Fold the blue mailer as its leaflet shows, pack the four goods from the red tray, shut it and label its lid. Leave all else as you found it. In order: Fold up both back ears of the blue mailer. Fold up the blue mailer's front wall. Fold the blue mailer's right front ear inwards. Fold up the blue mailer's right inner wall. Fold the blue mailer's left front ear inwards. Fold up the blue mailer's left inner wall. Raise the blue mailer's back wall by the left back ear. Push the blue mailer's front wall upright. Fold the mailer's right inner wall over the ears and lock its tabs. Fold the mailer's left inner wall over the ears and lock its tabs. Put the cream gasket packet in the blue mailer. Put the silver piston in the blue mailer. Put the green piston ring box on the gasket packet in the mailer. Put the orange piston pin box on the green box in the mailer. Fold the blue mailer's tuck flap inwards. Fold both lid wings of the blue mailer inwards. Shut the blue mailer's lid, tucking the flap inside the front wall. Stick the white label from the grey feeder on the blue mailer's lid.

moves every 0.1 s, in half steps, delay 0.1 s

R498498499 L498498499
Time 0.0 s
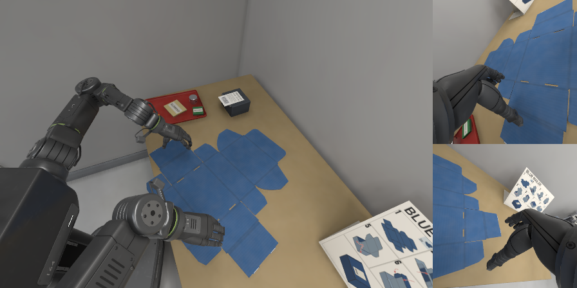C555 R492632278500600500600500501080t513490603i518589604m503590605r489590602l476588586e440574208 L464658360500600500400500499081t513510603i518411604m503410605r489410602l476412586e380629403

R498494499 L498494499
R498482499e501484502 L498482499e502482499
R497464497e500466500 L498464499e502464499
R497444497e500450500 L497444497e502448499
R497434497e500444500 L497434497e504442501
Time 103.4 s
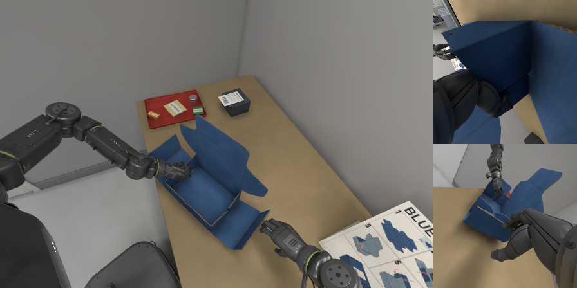C555 R542658276485597520444475579054t512506605i518572605m503573605r490573602l477575592e516611195 L475674346552546573429476566000t514472592i517460590m506462552r492464547l482465543e373624362

R476596519510500506500e493546520
R474580519507500504500e492538519
R473570522507500504500e493534520
R472564520507500502500
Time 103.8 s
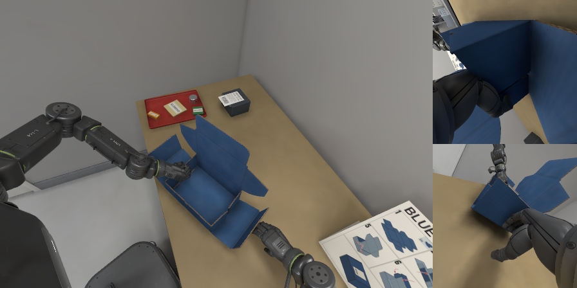C555 R539674279482595526446468578054t512506605i518572605m503573605r490573602l477575592e515620197 L475674346552546573429476566000t514472592i517460590m506462552r492464547l482465543e373624362

R479544516505500503500
hold
R495506503
hold
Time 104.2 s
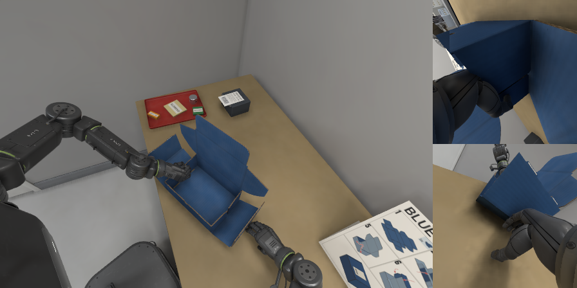C555 R536681282480594528446465577054t512506605i518572605m503572605r490573602l477575592e514624200 L475674346552546573429476566000t514472592i517460590m506462552r492464547l482465543e373624362

hold
hold
R488488511502494501500
R479476522505488503500
R469466533508482506500m501501500
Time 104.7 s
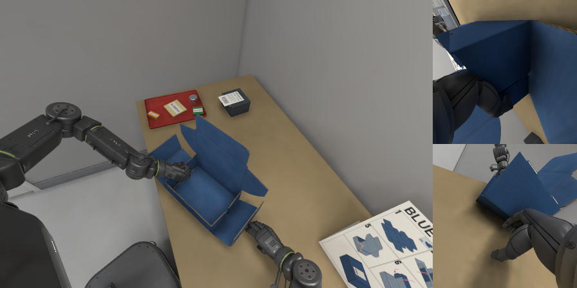C555 R535681282479594529445465576054t512506605i518572605m503572605r490573602l477575592e514625200 L475674346552546573429476566000t514472592i517460590m506462552r492464547l482465543e373624362

R468464535508480506500
R466464536508478506500
R468464535507478504500
R466466536505478503500
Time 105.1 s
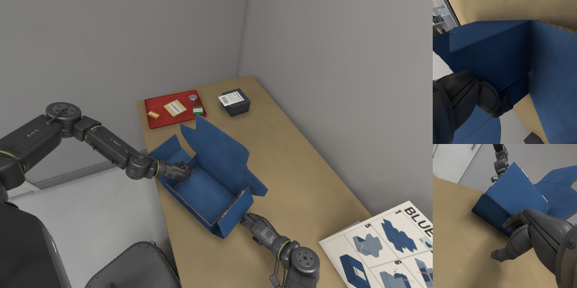C555 R530675288473591530439459568054t512506605i518572605m504572605r490573602l477575592e515624204 L475674346552546573429476566000t514472592i517460590m506462552r492464547l482465543e373624362

R466468536503480503500
R475466525503486503500m500501500
R487462514503492505500e505486517
R492462508503496505500
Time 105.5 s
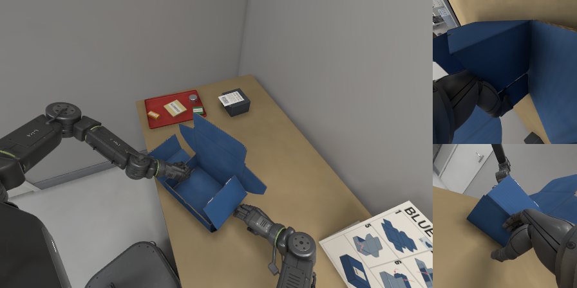C555 R525670293468590529433457560054t512506605i518572605m504572605r490573602l477575592e515624210 L475674346552545573429476566000t514473592i517460590m506462552r492464547l482465543e373624362

R488464509m499502500
R479466516
R473470522
R467474525
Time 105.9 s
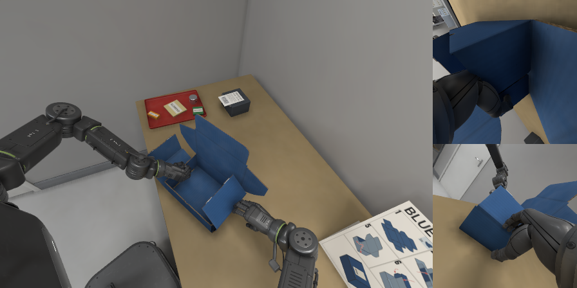C555 R523664295466589530433455559054t512506605i517571605m503573605r490573602l477575592e516622210 L475674346552545573429476566000t514472592i517460590m506462552r492464547l482465543e373624362

R466478527i500502500
R464484528
R464488530m501500500
R462492530496500493500
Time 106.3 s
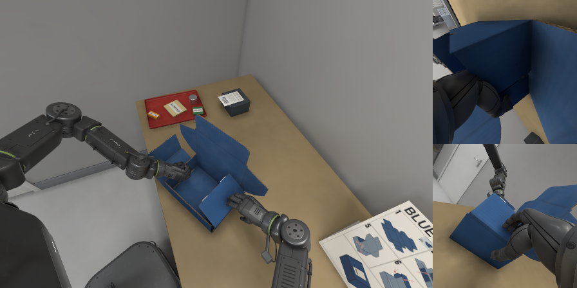C555 R518660299466589529433455559054t512506605i518573605m503573605r490573602l477575592e516621211 L475674346552545573429476566000t514472592i517460590m506462552r492464547l482465543e373624362

R463498532488500485500e503480518
R464506530479500474500e506464523
R469514525474500470500i500499500
R476520519470500464500
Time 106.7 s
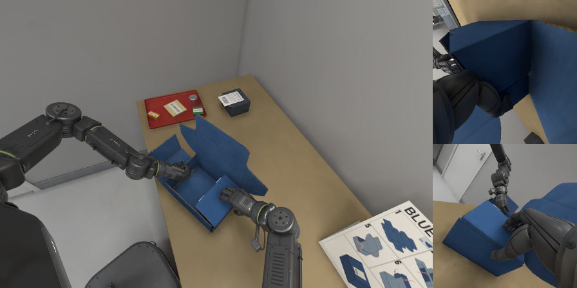C555 R513661304474594523429465562054t512506605i518573605m504572605r490573602l477575592e517618213 L475674346552545573429476566000t514472592i517460590m506462552r492464547l482465543e373624362

R483522513470500464500m499501501
R490516509479500474500
hold
R498502501497500495500
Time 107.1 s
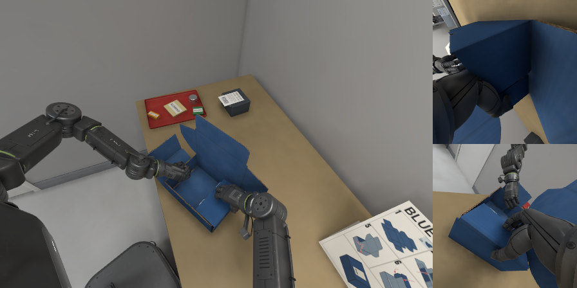C555 R511664306491599508425488565054t512506605i518572605m503573606r490573602l477575592e517612218 L475674346552545573429476566000t514472592i517460590m506462552r492464547l482465543e373624362

hold
hold
Rm500500499
hold
hold
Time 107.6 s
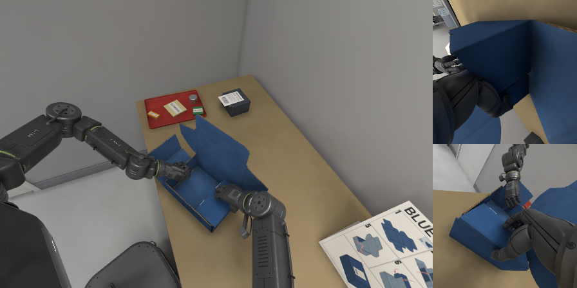C555 R511664306492599507425489565054t512506605i518572605m503573606r490573602l477575592e517612219 L475674346552545573429476566000t514472592i517460590m506462552r492464547l482465543e373624362

hold
Rt500503500i500498500m500499500
Rt501508500i500495500m500497500
Rt501514499i500492500m500496500
Rt501512499i500494500r500494500l500494500
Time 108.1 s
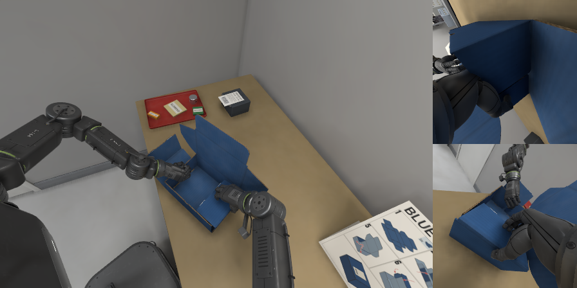C555 R511664306492599507425489565050t513508605i517570605m503572605r490573602l477575592e517612219 L475674346552545573429476566000t514472592i517460590m506462552r492464547l482465543e373624362

Rt500508499i500494500m500496500r500491500l500491500
Ri500494499m500495500r500489500l500489500
R498500499t500502499i500495499r500492500
R496504501498500499500t500505499i500495499m500496500l500496500
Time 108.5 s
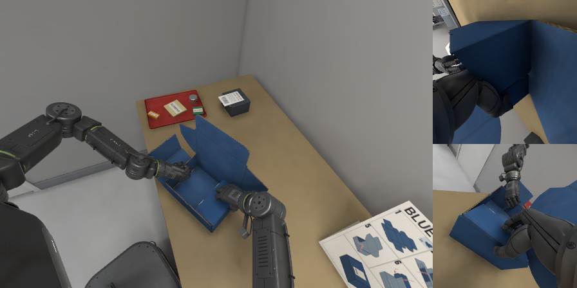C555 R511664306492599507425489565039t513514604i517565605m503567605r490564602l477565592e517612219 L475674346552545573429476566000t514472592i517460590m506462552r492464547l482465543e373624362

R493516504494500493500t501510499i500494500m500496500
R489526507491500490500t501511499
R493534504488500487500t501512498i500493499m500494499r500497500l500497500
R496536501489500488500i500495499r500496500l500496500
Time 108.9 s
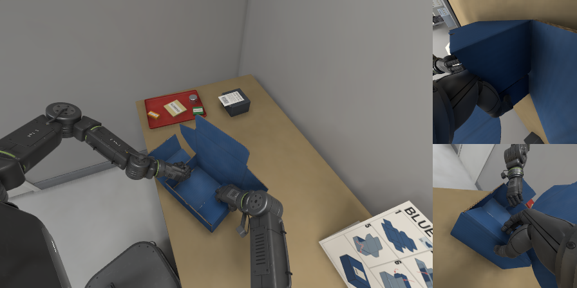C555 R510667306495600504425493566032t513517604i517560605m503563605r490560602l477562592e517612220 L475674346552545573429476566000t514472592i517460590m506462552r492464547l482465543e373624362

R499538498t501513498i500496500m500496500r500496500l500496500
R499538498497500495500t501513497m500497500r500497500l500497500
R501534498i500497500m500497500r500498500l500497500
R501532498t501512498i500496500m500497500r500497500
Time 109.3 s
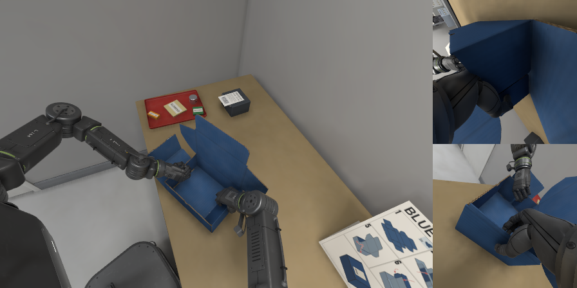C555 R511672306500600500425500566024t513520603i517557605m503558604r490556602l476558592e517613222 L475674346552545573429476566000t514472592i517460590m506462552r492464547l482465543e373624362

R501528498i500496499r500498499
R501528498i500496499l501499500
R503526495e498510507
R503526495e498508507
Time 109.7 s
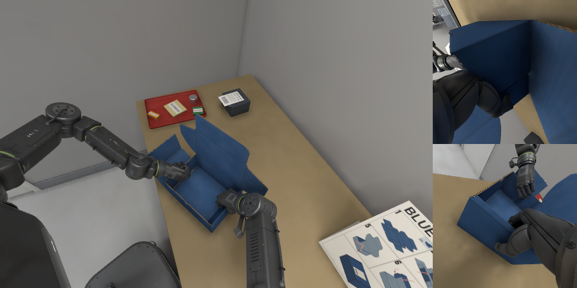C555 R511676305500600501425500566021t513522604i518556604m503557604r489555601l477556592e516615222 L475674346552545573429476566000t514472592i517460590m506462552r492464547l482465543e373624362

R505524495t500511497i500495499m500497499l500498500
R505522495
R505518495
R505516495t500508498i500494499m501497500l500499500
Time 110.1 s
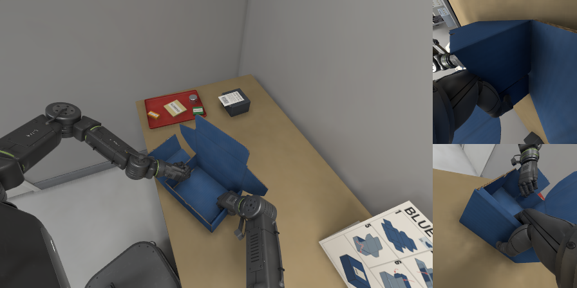C555 R512679305500600501425500566017t513525603i518555604m503556604r489555601l477554592e516615222 L475674346551545573429476566000t514472592i517460590m506462552r492464547l482465543e374624362

hold
hold
hold
Ri499494499m500497499r500498500l500498500
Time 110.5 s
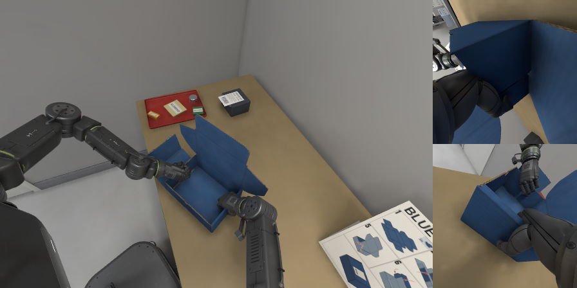C555 R512680305500600501425500566015t513527603i518554604m504555604r490555601l477554592e516616222 L475674346551545573429476566000t514472592i517460590m506462552r492464547l482465543e374624362

Rt501513496i499490497m500495498r500497500
Rt503522491i499486495m500492497r500496499l500499500
Ri500486495
Rt503522491i500486496m500493498r501496499l500499500 Lt502480486i503512491
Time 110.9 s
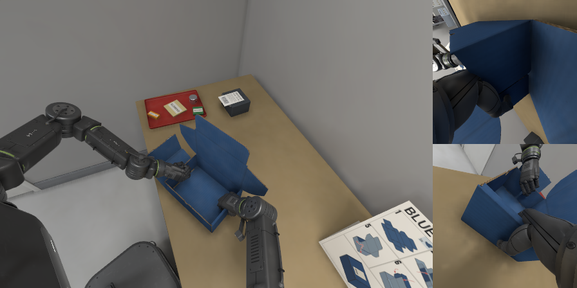C555 R513680304500600500425500566010t513529602i517552604m504552603r489553601l477552592e516616222 L475674346551545573429476566000t514472592i517460590m506462552r492464547l482465543e374624362

hold
Ri499487495m500493498l500498500
R498504499t503521491i499487495l500498500
R498510499
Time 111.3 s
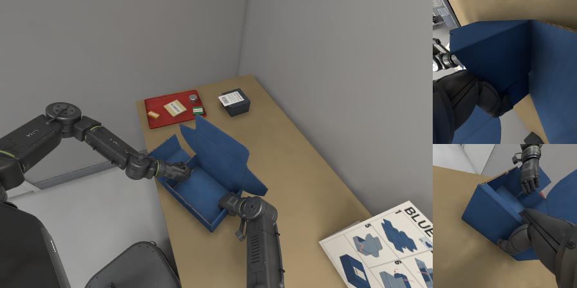C555 R513680304500600500425500566007t513530602i518550604m504551604r490551601l477551592e516616222 L475674346552545573429476566000t514472592i517460590m506462552r492464547l482465543e374624362

R498516499
R498520499
R496524499
R496526499t503522490m500496499
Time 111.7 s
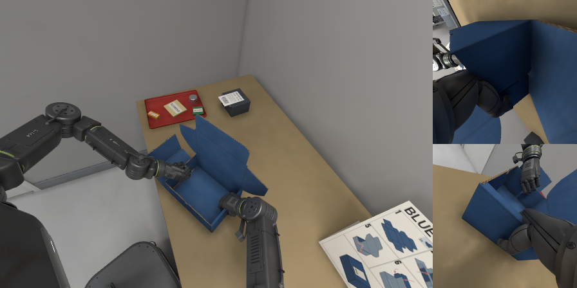C555 R513680304501600501425500566004t513531602i518547604m504548603r490550601l477550592e516616222 L475674346552545573429476566000t514472592i517460590m506462552r492464547l482465543e374624362

R496528499
R498532499
R498534499
R498534499
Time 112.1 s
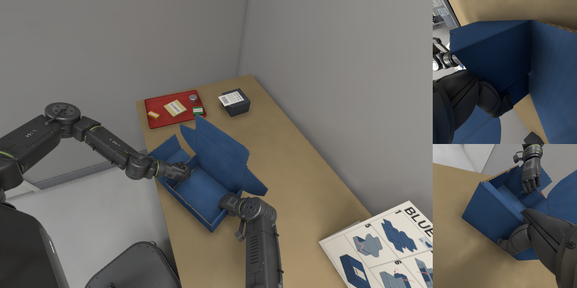C555 R513681304501600501425500566004t513531602i518547603m504548603r490549601l476550592e516617222 L475674346551545573429476566000t514472592i517460590m506462552r492464547l482465543e374624362

R501502502500500500500 L501502502500500500500
hold
hold
hold
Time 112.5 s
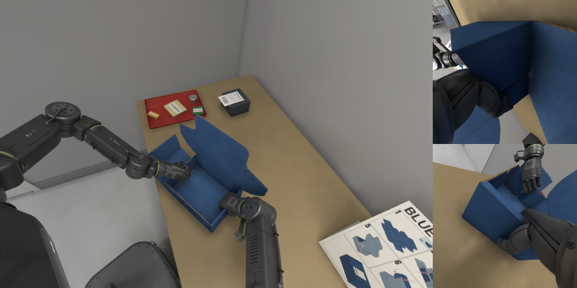C555 R513681304502600501425501566004t514531602i519547603m504548604r490549601l476550592e516617222 L475674346551547572429476566000t514472592i517460590m506462552r492464547l482465543e374623362

hold
R498512501499500502500t502519492i498492497m500498499
R496520501499500504500t501515494i499494498m500499499r499501501
R496530501499502504500t501511496i499496499m500500499
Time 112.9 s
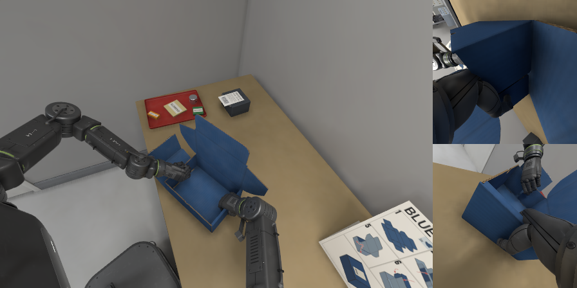C555 R513681304502600501424501566004t514531602i518547603m504548604r490549601l476550592e516617222 L475674346551547572429476566000t514472592i517460590m506462552r492464547l482465543e374624362

R496536499499502504500t501509497i500497499m500501500
R496536499t501507498i500499500
R496536499t500507498m500502501
Rt500507498i500501500
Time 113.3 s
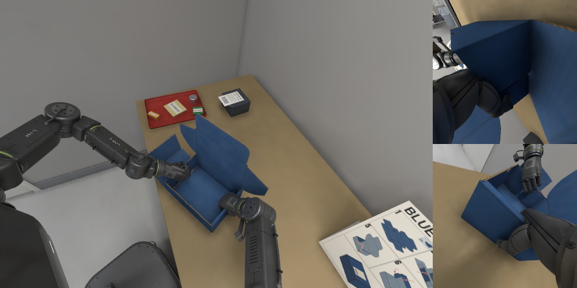C555 R513682305501600502425500566007t513528603i518547604m503549603r489550602l476550592e515618222 L475674346551546572428476566000t514472592i517460590m506462552r492464547l482465543e374624362

Rt500507498
R497530497495500505500t500506498
R497530497
R497532497t500506499
hold
Rt500506499
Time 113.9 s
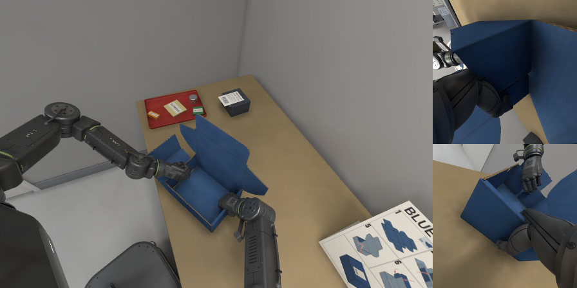C555 R513682305501600502425499566010t513527604i518548603m503550604r489550602l476550592e515618222 L475674346551546572428476566000t514472592i517460590m506462552r492464547l482465543e374624362

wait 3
Ri500501500
Rt500503499i500503501m500503501r500502501l500502500
Rt500496500i500509502m500508501r500508501l500507500
Rt500491501i500513502m500511502r500512501l500512500
Rt500490501i500512501m500510501
Rl501509500
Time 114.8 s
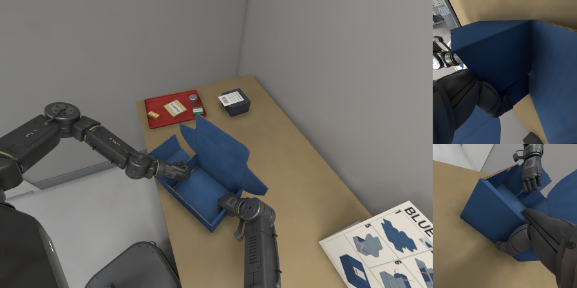C555 R512682305501600503425499566020t513523604i518555605m503557605r489557603l476556592e515618222 L475674346551546572428476566000t514472592i517460590m506462552r492464547l482465543e374624362

hold
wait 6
R500526494
R500518494
R500512494
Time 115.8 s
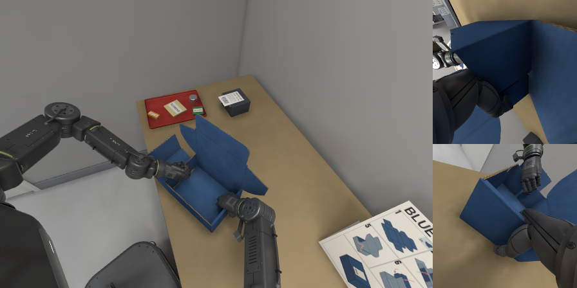C555 R512682305501600503425499566034t513516605i518563605m503563606r489563603l476564592e515618222 L475674346551546572428476566000t514472592i517460590m506462552r492464547l482465543e374624362

R500504494
R500498494
R501492496 L501502502502500499500
R501474496e504480499 L500502500495498505500
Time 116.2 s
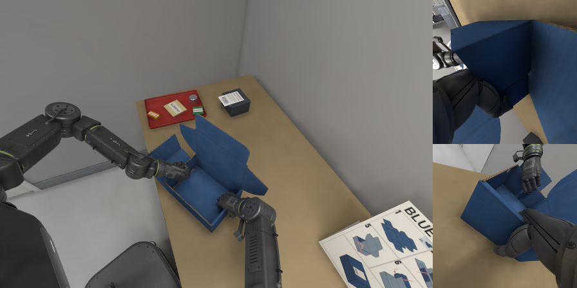C555 R512681305500600501425499566034t513516605i518563605m503563606r489563603l476564592e515618222 L475674346551546572428476566000t514472592i517460590m506462552r492464547l482465543e374624362

R501452498 L498502501487494514500
R499426498 L498502501477492523500
R499410498 L498500501472488528500
R498400499 L498500499469488531500
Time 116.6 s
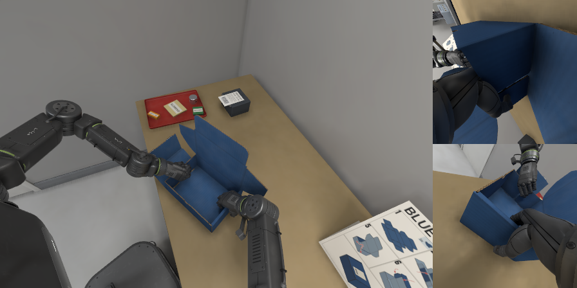C555 R513675305499600500425500566034t513516605i518563605m503563606r489563603l477564592e516614221 L475674346546554570428476566000t514472592i517460590m506462552r492464547l482465543e375621362

R499400498e505454497 L498500499467486531500
R498424499e503462497 L498500499465486532500
R498456499 L498500499465486532500
L499500498465488532500
